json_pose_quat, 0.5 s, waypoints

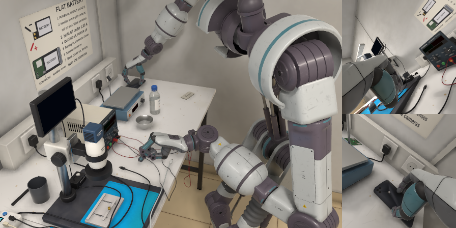R 284 -842 30, 1 4 -100, 90 -44 -1, 52, tips 22 22 153, 30 90 154, 5 99 156. L 413 -81 87, 75 -1 -66, -66 10 -74, 0, tips 30 -54 100, 26 -60 154, 8 -55 93. Base. Camera 598 837 872, -26 -81 -53, -95 31 0
{"right": {"position": [0.284, -0.842, 0.030], "rotation": [0.012, -0.849, -0.529, -0.014], "gripper": 0.052, "thumb": [0.022, 0.022, 0.153], "index": [0.030, 0.090, 0.154], "middle": [0.005, 0.099, 0.156]}, "left": {"position": [0.413, -0.081, 0.087], "rotation": [0.301, -0.611, 0.677, -0.277], "gripper": 0.000, "thumb": [0.030, -0.054, 0.100], "index": [0.026, -0.060, 0.154], "middle": [0.008, -0.055, 0.093]}, "base": [0.000, 0.000, 0.000]}

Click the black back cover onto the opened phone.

{"right": {"position": [0.284, -0.842, 0.026], "rotation": [0.011, -0.849, -0.529, -0.014], "thumb": [0.021, 0.020, 0.154], "index": [0.030, 0.097, 0.155], "middle": [0.005, 0.097, 0.155]}, "left": {"thumb": [0.030, -0.055, 0.100], "index": [0.026, -0.059, 0.154]}}
